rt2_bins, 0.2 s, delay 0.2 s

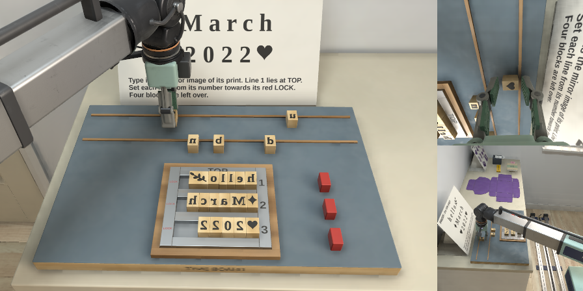R 429 708 52, 0 0 -100, -1 100 0, 40. Camera 551 103 584, -3 70 -72, 100 4 -1

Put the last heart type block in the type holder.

0 128 128 128 128 128 128 159
